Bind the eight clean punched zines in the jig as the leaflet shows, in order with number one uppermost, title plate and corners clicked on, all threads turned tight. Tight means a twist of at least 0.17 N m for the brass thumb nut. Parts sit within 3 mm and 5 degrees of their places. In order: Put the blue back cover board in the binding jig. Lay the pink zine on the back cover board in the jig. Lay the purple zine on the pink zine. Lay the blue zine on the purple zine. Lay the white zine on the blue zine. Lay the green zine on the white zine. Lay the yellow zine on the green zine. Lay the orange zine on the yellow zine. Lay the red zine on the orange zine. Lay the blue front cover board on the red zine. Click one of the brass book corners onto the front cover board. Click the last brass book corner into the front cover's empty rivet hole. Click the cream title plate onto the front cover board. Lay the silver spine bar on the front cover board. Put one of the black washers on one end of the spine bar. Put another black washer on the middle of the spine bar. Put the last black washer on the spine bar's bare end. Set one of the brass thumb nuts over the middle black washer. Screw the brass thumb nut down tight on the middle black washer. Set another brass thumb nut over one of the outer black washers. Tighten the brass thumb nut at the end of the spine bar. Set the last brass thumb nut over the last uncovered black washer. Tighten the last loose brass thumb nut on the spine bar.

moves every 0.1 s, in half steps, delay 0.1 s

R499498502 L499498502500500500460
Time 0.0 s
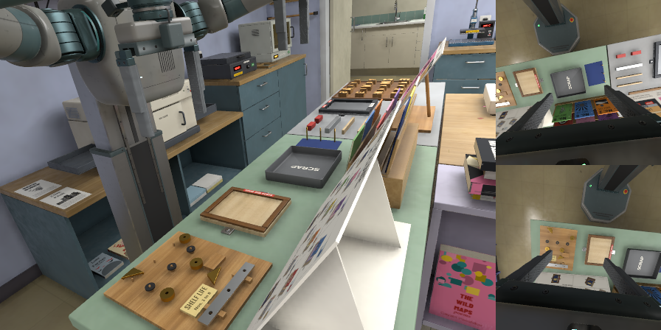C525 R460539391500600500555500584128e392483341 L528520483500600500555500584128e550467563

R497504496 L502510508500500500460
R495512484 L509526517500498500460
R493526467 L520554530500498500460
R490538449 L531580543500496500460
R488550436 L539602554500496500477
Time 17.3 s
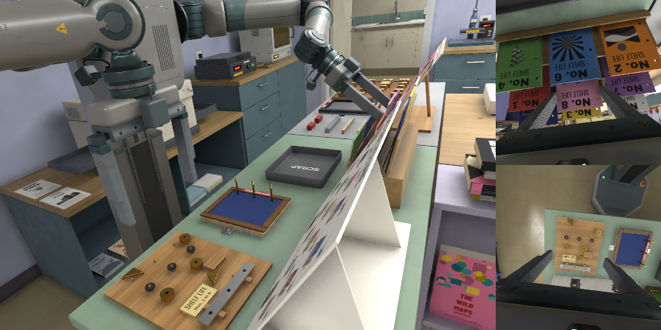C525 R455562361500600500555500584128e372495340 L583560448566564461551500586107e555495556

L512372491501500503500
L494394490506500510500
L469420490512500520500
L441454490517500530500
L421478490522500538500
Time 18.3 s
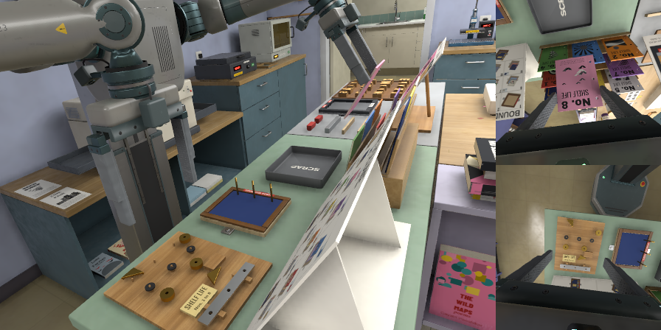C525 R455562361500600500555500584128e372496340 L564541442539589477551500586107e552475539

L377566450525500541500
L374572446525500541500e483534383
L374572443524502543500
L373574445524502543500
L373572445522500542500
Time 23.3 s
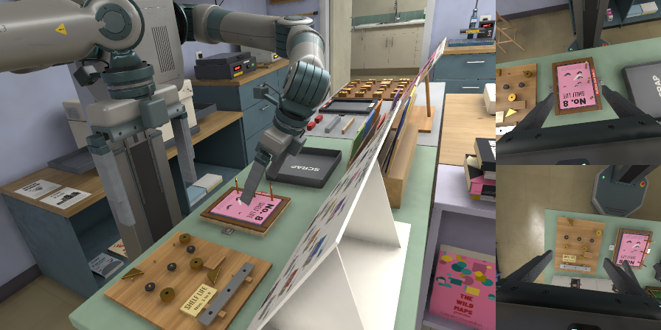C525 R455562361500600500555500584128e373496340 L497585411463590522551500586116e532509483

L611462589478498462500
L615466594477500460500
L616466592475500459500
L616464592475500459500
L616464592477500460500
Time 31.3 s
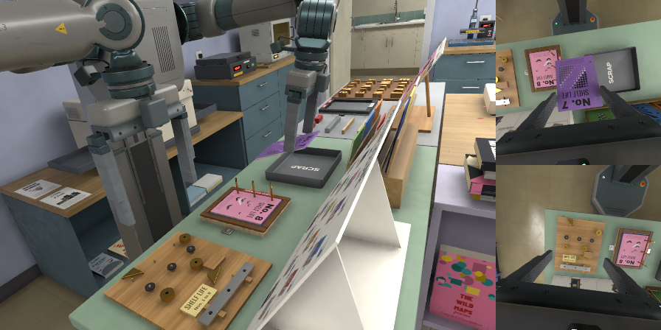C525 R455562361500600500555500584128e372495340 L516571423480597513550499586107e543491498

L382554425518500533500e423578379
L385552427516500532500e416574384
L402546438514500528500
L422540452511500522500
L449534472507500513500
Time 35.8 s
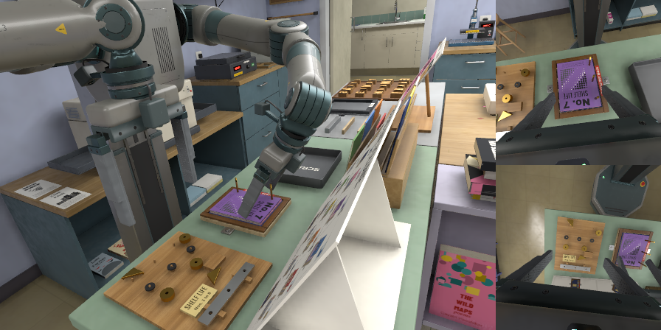C525 R455562361500600500555500584128e373495340 L492592408458587525552500586116e525512475

L556442547483500472500
L573462559480500466500e571424586
L580472565476500461500
L584474567475500459500
L584474567475500459500
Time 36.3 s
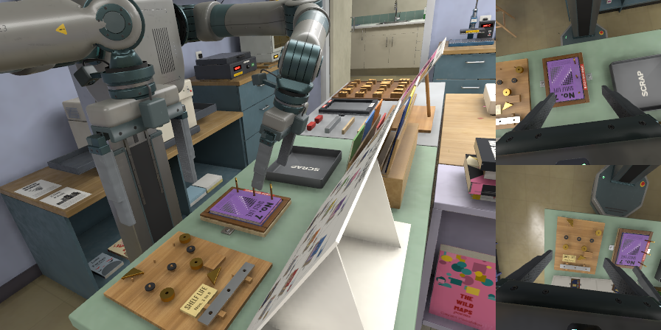C525 R455562361500600500555500584128e372496340 L505582417477596513551500586116e539497492

L586474568475500459500
L586476568477500460500
L586474568475500459500
L586472568475500459500
L587470567475498459500
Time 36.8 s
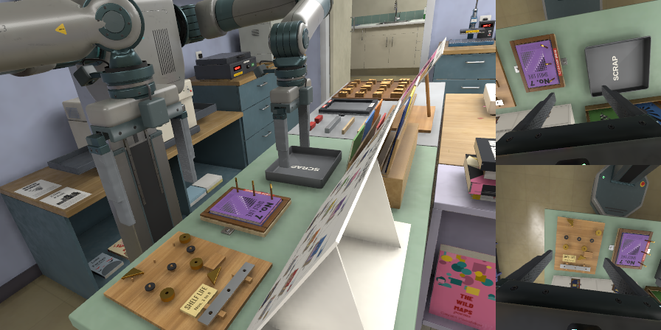C525 R455562361500600500555500584128e372496340 L522578430506600496551500586116e548485511

L586470568475498459500
L584470567475500459500
L584470567476500457500e519480586
L584468567476500457500e515488584
L584466567476500457500
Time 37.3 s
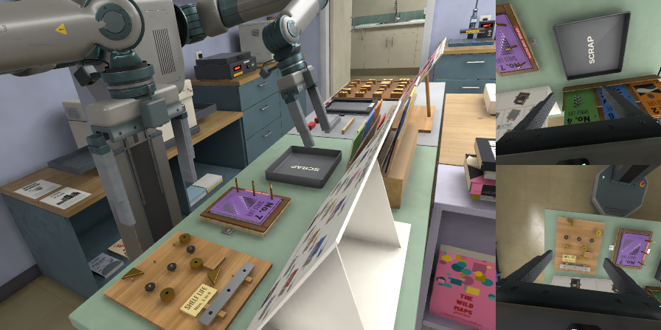C525 R455562361500600500555500584128e372495340 L539572443534592479551500586116e552479530

L583468569475500459500
L582466566475500459500
L579470564477498460500
L574478557479498463500
L564498538483498472500
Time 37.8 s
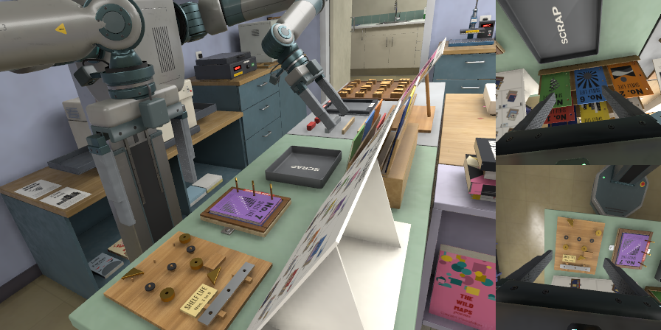C525 R455562361500600500555500584128e372495340 L556566456558574465551500586116e554483549

L554520519488500480500e503540531
L542534503e503532506
L530536496
L517524494
hold
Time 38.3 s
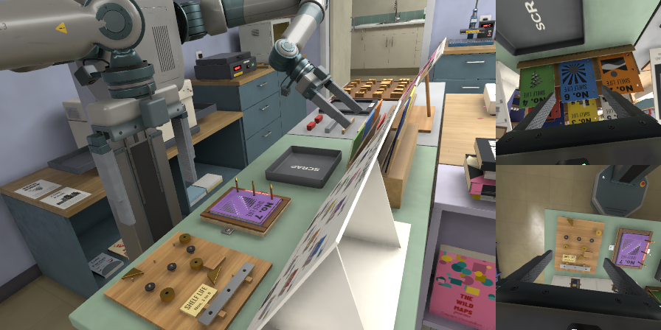C525 R455562361500600500555500584128e372495340 L566570458566565461551500586116e555489553

L502504501
hold
hold
hold
hold
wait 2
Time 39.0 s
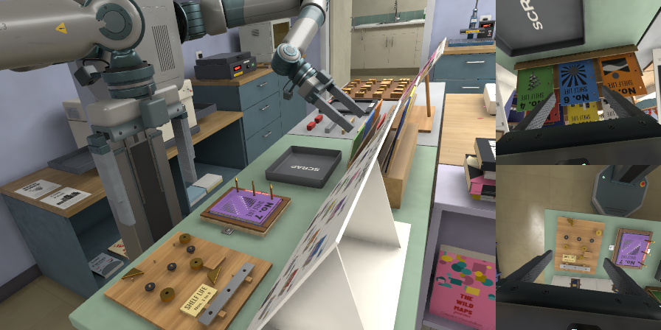C525 R455562361500600500555500584128e372495340 L566572458566565461551500586116e555489552

hold
L497498501
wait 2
L505504498
L512510495
L521518491
L524522486
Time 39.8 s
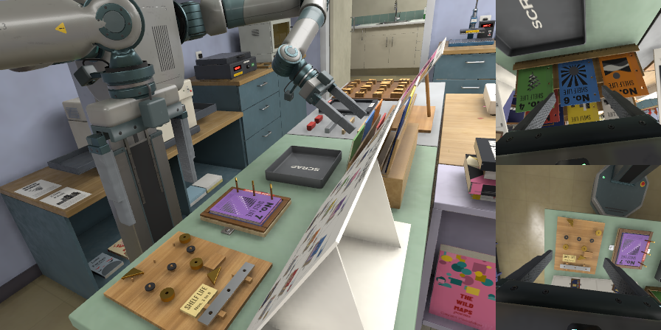C525 R455562361500600500555500584128e372495340 L568573457566565461551500586116e555490552

L523520488
L517516491
L509508496
L504502500498500499500
L502500501
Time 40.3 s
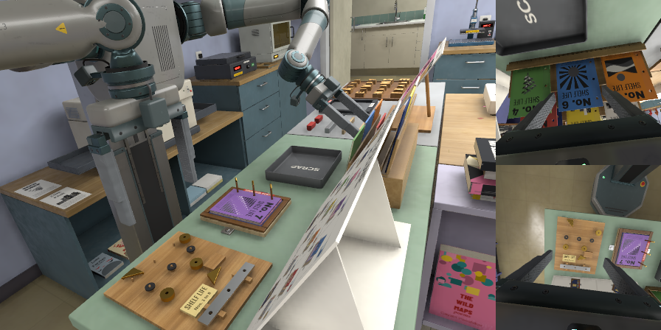C525 R455562361500600500555500584128e372495340 L571576455566565461551500586116e555492550

hold
hold
L499498502500500500460
L499498502500500500460
L499498502500500500460
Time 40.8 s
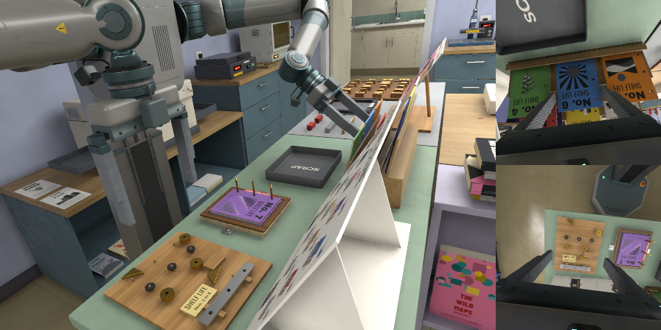C525 R455562361500600500555500584128e372495340 L571577455566564461551500586107e555493550

L499498502499500502490
L499498502500500500490
L499498502500500500490
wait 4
L502476501
L505452498
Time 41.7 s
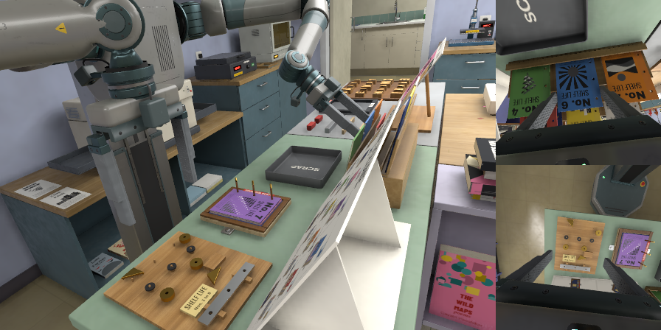C525 R455562361500600500555500584128e372495340 L571576455566564461551500586107e555492550

L505424496501500503500
L500412491504500509500
L483424486510500519500
L462446481517500530500e487418465
L445470476522500538500
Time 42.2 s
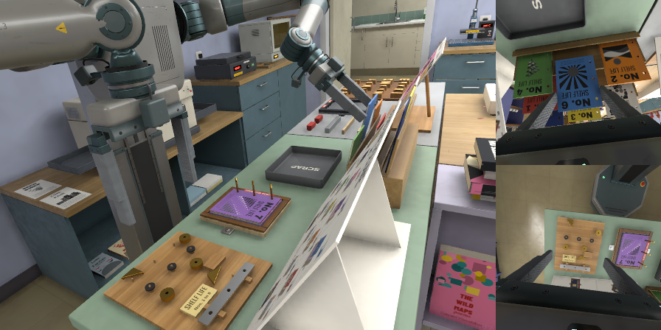C525 R455562361500600500555500584128e372495340 L570563453560571464551500586107e554480550

L433484472525500541500
L421494465526500544500
L411506459526500544500
L398518450525500546500
L388528442525500546500
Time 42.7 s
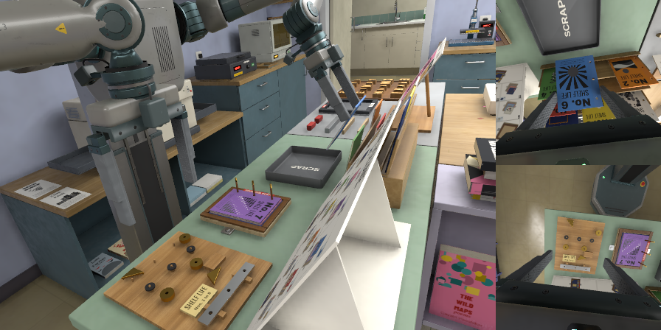C525 R455562361500600500555500584128e372495340 L555562445537591479550500586107e551470536

L380536436527500547500
L378540432527500547500
L376540431525502546500e474546373
L376540431525502546500e470554378
L378538432526500544500e462558378
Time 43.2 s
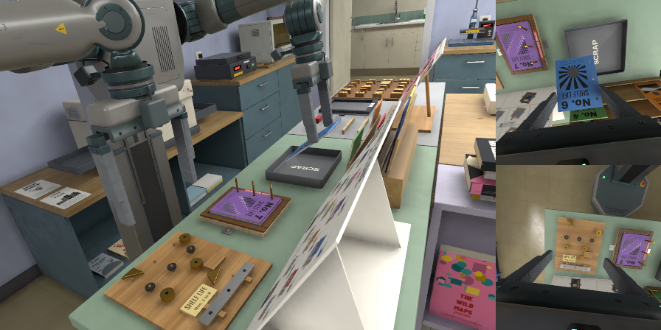C525 R455562361500600500555500584128e372495340 L531570431506600497551500586107e547476512

L376538431526500544500
L376536431526500544500
L376534431525500546500
L378532432525500546500
L381532434524500543500
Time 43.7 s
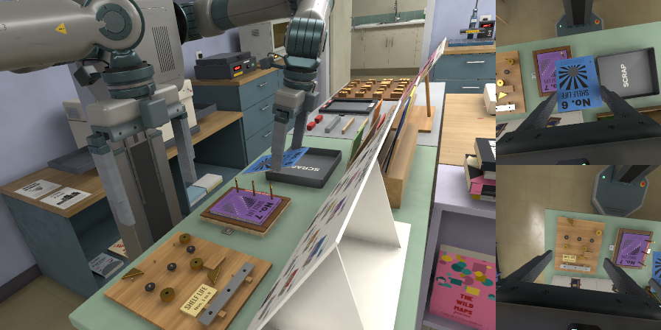C525 R455562361500600500555500584128e372495340 L507577417475596515551500586107e537492488

L397530443521500537500
L418526454516500529500
L447526473508500518500
L472524489
L488518498
